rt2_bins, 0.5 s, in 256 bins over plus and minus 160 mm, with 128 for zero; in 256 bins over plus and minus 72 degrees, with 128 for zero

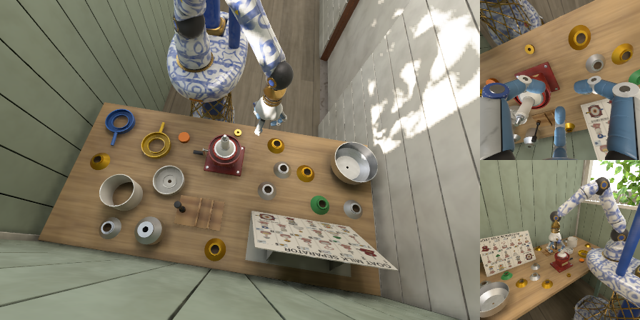R 342 334 238, 0 -1 -100, 77 64 -1, 48, tips 0 -33 133, 28 15 133, -28 16 133. Base. Camera 800 271 942, -39 0 -92, -16 99 6

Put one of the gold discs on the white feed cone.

0 101 183 56 128 128 128 167 128 128 128 128 128 128 128 128 128 128 128 128
